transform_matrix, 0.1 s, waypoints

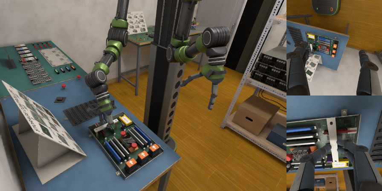R 510 129 77, -1 0 -100, -10 -99 0, 13, tips 0 -16 145, 12 14 146, -12 14 146. L 258 435 304, 18 -26 -95, 4 97 -25, 126, tips 0 75 146, 12 -74 147, -12 -74 146. Base. Camera 872 681 702, -62 -55 -57, -70 71 7
right matrix: 0.994 -0.105 -0.014 0.510 -0.105 -0.995 0.000 0.129 -0.014 0.001 -1.000 0.077; gripper: 0.013; thumb: 0.000 -0.016 0.145; index: 0.012 0.014 0.146; middle: -0.012 0.014 0.146
left matrix: -0.982 0.045 0.185 0.258 -0.005 0.966 -0.258 0.435 -0.190 -0.254 -0.948 0.304; gripper: 0.126; thumb: 0.000 0.075 0.146; index: 0.012 -0.074 0.147; middle: -0.012 -0.074 0.146
base: 0.000 0.000 0.000

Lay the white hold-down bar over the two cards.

right matrix: 0.994 -0.105 -0.006 0.510 -0.105 -0.995 -0.002 0.130 -0.006 0.002 -1.000 0.069; gripper: 0.000; thumb: 0.000 -0.007 0.142; index: 0.012 0.008 0.144; middle: -0.012 0.008 0.144
left index: 0.012 -0.074 0.146
